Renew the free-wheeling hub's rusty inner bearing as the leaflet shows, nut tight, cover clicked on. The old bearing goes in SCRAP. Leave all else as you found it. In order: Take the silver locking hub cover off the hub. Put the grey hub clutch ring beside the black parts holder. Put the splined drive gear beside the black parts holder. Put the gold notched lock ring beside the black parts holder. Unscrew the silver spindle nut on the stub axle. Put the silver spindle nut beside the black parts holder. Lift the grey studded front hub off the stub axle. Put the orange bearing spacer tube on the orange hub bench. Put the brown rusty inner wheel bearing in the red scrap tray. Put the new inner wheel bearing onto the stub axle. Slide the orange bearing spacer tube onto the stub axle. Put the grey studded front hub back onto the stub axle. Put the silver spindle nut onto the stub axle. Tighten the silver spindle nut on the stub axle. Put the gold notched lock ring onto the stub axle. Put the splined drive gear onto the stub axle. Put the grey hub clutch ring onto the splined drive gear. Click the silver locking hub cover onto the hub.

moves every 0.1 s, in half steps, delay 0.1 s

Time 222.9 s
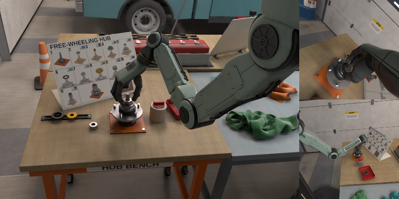C534 R490662489500600500408500461032t520531649i530582650m508583650r487548579e549631431

Rt500505500i500499500m500494500
Rt500505500m500495500
Rt500503499i500496499m500498499
R502500499500522500500t501512497i499491498m499494497r500500498
R502502499500558500500t502522492i499486496m499489494r500500496
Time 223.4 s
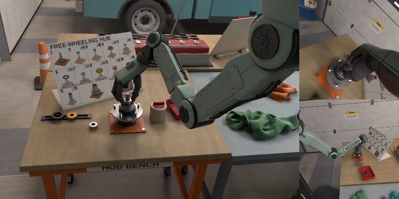C534 R490662489500600500408500461027t520534649i531580650m508579651r487548579e549631431

R500500500500580500500t503530489i498484495m499485493
R500500500500584500500t505528490r500500496
R500500500500582500500t506529490i497485495m500485494r500500497
R500500500502578499500r500500497
R500498500502574499500t508529490m499484494r500501497
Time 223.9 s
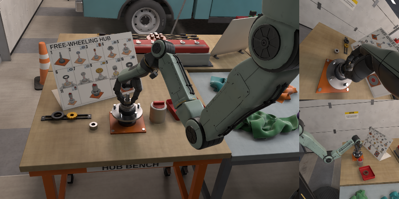C534 R491662489500600499407500536023t517536648i531577650m508579650r487549574e555642412

R500500500502568499500
R498500501502564499500r500501497
R497500499499562498500
R498500501499562498500r500501497
R498500501499562498500
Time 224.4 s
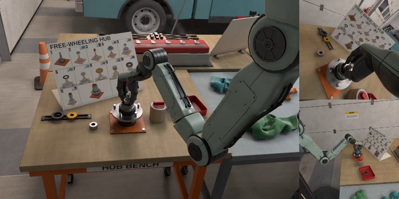C534 R491662489500600500447500585023t517535648i531577650m507578650r487550570e554644403

R497500499499562498500
R496500500499562498500t508530490r499501499
R497500499499564498500
R498500501499568498500
R496500501499574498500
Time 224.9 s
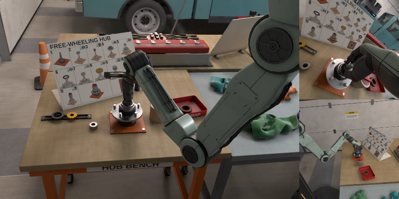C534 R491662489499600500506500600023t517535648i531576650m507577650r486551567e547642404

R496500501499580498500
R497498503497566499500
R499498503497534499500t510530489i498486496m500485493
hold
Rt513530489
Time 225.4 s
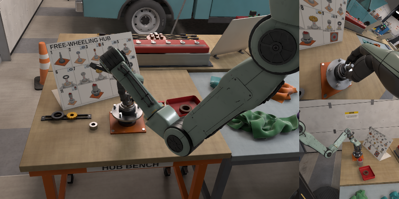C534 R491662489500600501555499584022t515535648i531575649m508578650r486551567e537638408

hold
Rt507517495i498493498m500491496
R499500503498502501500t500502500i500499500m500499500
R499500503498488501500t499500500i500501500m500501500
R498500501498454501500t500499500
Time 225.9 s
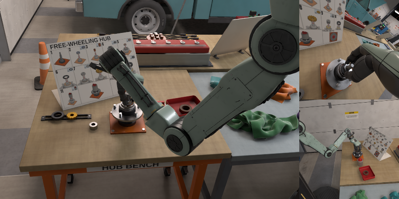C534 R491662489500600501555499583023t515534648i531575650m508578650r486551567e537638409

R500500500498430501500i500501500m500502500
R502500499500424500500t501500500i500501500m500502500
R499500498500428500500t500497500i500504500m500505500
R499500498500432500500t502494500i500508500m500507500r500498505
R500502500500434500500t503494500m500505500r500499506
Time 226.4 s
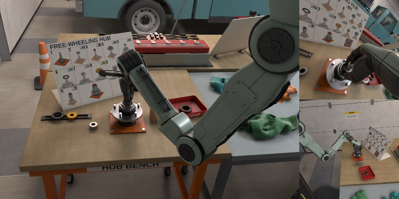C534 R490662489500600500494500600032t515530649i531580650m508582650r486551567e550643403

R500502500500438500500t504497500i500504500r500500508
R500500500499440503500t502500500r501499507
R502500499499440503500
R502500499500438500500r501498504
R500500500500438500500t501501500
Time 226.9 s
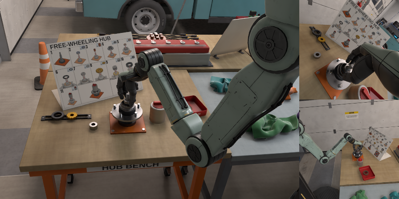C534 R490662489500600500444500583040t519526649i531585650m508586650r487549578e555644404

R501502502498436501500
R501502502498434501500
R501498502498446501500t500503500i500496500m500496499
R500498500498474501500t500505500i500495500m500494499
R499500498498496501500t500505500i500495500
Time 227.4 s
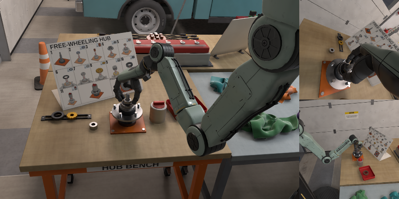C534 R491662489500600501408500538039t520527649i531585650m508585650r487548580e555641413

R499500498500504500500t500505500i500495500m500495500
R500500500500506500500t500499500i500495500m500496500
Rt500499500i500495500m500496500
R500500500500516500500t500501500i499499500m500499500
R500500500500544500500t501515497i499494498m500495498r500500499
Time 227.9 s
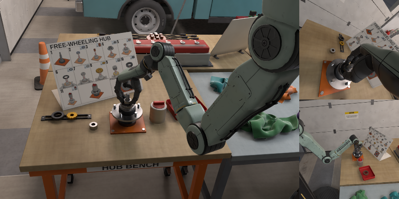C534 R490662489500600500408500540029t519530649i531577650m508578650r487548580e555642412

R501500497500562500500t503528492i498489496m500490495r500500496
R502500499502566499500t504537486i497482493m499483492
R501500502502564499500t505533488i497483494r500500496
R501500504500562500500t506525492i497487496m499484494r500500497
R504498505500562500500t509528490i497487495m499482492r500500497
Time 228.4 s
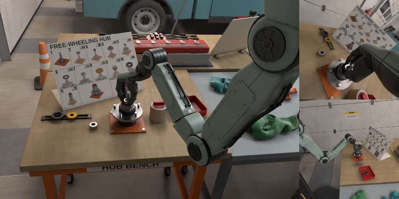C534 R490662488500600500440500580023t515535648i531575649m508579650r487548576e555644404

R504498505499564498500t512532488i497486495m499480491r500500497
R505500502499566498500t513534487i497484494m499479491r500501497
R503498501499566498500t514534487r500501497
R498498501499554498500m500483492r500501497
R496498500499528498500t514533487i496484494m499483492
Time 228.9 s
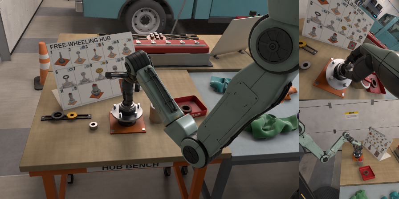C534 R491662489499600500502500600020t512536647i532574649m508577649r487549570e548643403

R495498498t517534487r499501498
hold
hold
R496498500497502499500t511519495i498491497m500490496
R496498500497500499500t501502500i500499500m500499500r501500501
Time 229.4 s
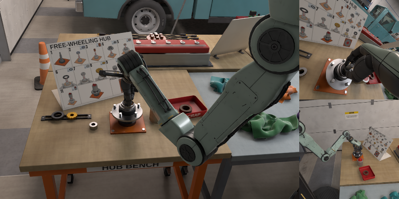C534 R491662489500600501509499600020t511537647i531574649m507577649r486550568e547643403

R496498500498476501500t500499500i500501500m500501500
R497500499498448501500
R499500498500438500500t501500500i500501500m500502500
R500500500500440500500t501500500i500501500
R501500502498440501500t500496500i500504500m500505500
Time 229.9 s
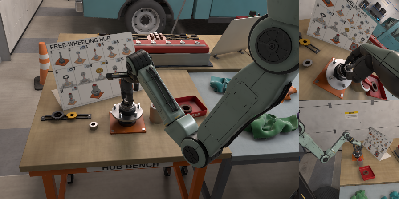C534 R490662489500600500477500597024t510534648i532577649m507578650r487550569e552644402

R503500501498440501500t505492500i499508500m500508500r500498505
R503500501500440500500t508492500i499510500m501507500r500499507
R502500499501440502500t508495501i499505500m501503500
R500500500499438503500t504500501r500500506
R500500500498440501500t502503501m500498500r500499505
